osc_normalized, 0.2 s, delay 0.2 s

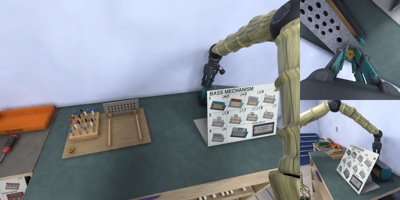R 910 -470 134, 0 0 -100, -35 94 0, 22. Base. Head -5 41. Camera 135 -9 693, 75 -7 -65, -9 -100 0

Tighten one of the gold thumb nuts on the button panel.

[-0.005, -0.003, -0.001, 0.001, -0.002, 0.582, 0.44, 0.000, 0.000, 0.000, 0.000, 0.000]
